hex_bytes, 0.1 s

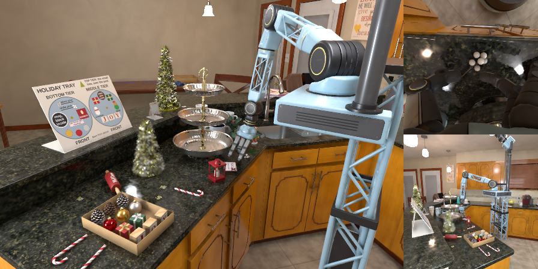R 253 662 1471, -15 99 1, -51 -7 -86, 38, tips 0 -32 158, 30 125 157, 0 30 160, -30 125 156. Base. Camera 681, 1 35 94, 100 -1 0

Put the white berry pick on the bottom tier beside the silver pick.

7F97E5816807818821C07800800800800800800800800800800800800800800800
